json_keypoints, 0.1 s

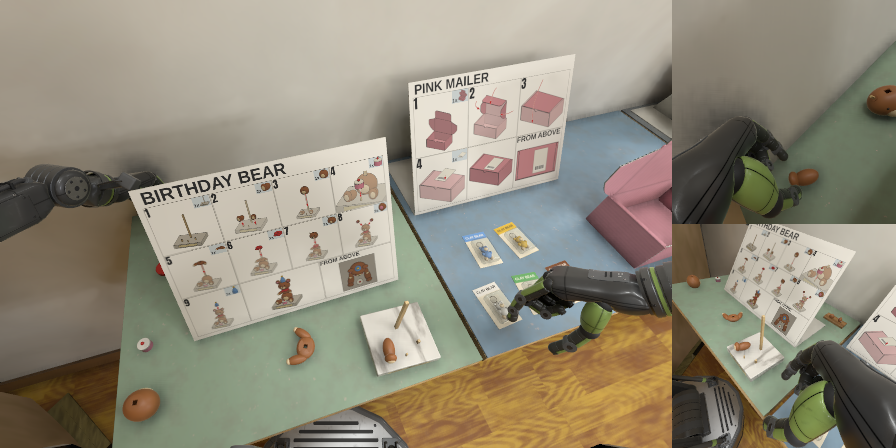R 255 -293 152, -30 32 -90, 71 70 1, 32, tips 15 14 124, 15 79 125, 6 44 75, -10 40 66, -21 39 60. L 559 388 58, 0 -20 -98, -100 5 -1, 20, tips 15 -22 125, 15 -71 126, 6 -43 74, -10 -40 66, -21 -39 59. Base. Head 0 53. Camera 96 0 626, 60 0 -80, 0 -100 0
{"right": {"points": [291.0, -331.1, 260.0, 236.8, -311.3, 151.7, 273.6, -274.9, 152.2], "thumb": [15.2, 14.5, 124.4], "index": [15.5, 78.7, 125.2], "middle": [6.1, 43.8, 74.5], "ring": [-9.7, 40.1, 66.4], "little": [-20.7, 39.1, 59.6]}, "left": {"points": [559.2, 411.9, 175.9, 538.6, 389.1, 58.1, 578.8, 387.2, 58.4], "thumb": [14.8, -22.2, 124.6], "index": [14.9, -71.3, 125.7], "middle": [6.3, -43.5, 74.1], "ring": [-10.1, -40.1, 65.7], "little": [-21.4, -38.9, 59.4]}, "base": [0.0, 0.0, 0.000], "head": [0.000, 0.929]}

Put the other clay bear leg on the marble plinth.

{"right": {"points": [290.9, -331.1, 260.1, 236.8, -311.1, 151.8, 273.5, -274.9, 152.4], "thumb": [15.3, 14.0, 124.4], "index": [15.5, 78.9, 125.3], "middle": [6.1, 43.3, 74.3], "ring": [-9.8, 40.5, 66.6], "little": [-21.3, 39.1, 59.6]}, "left": {"points": [559.1, 410.5, 173.6, 538.5, 387.8, 55.8, 578.9, 385.9, 56.0], "thumb": [14.6, -22.7, 124.8], "index": [14.7, -71.5, 125.8], "ring": [-10.2, -40.1, 65.8], "little": [-21.1, -38.9, 59.6]}}
